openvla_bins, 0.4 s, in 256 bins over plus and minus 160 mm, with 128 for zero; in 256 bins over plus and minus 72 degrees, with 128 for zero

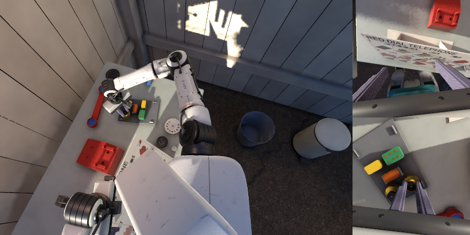R -271 -27 1102, 1 36 93, -68 68 -26, 22. L -192 287 685, 1 36 93, 3 -93 36, 128. Base. Camera 1058, -1 -36 -93

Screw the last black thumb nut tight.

128 128 128 129 159 207 35 128 128 128 128 128 128 255 128 128 128
